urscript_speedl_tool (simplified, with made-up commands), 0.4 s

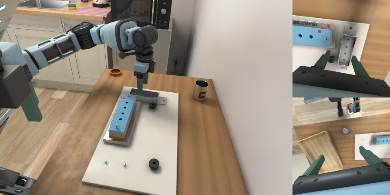R -169 210 163, 0 100 0, 0 0 100, 110. L 7 439 666, -1 100 0, 27 1 96, 67. Base. Camera 529, 3 60 80, 100 -5 0

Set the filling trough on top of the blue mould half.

right: speedl(in_tool([0.000, 0.000, 0.000, 0.00, 0.00, 0.00]), a=5)
right: rq_move(0)
left: speedl(in_tool([-0.012, 0.046, 0.073, 0.00, -0.02, -0.12]), a=5)
left: rq_move(100)
set_base([0.000, 0.000, 0.000])
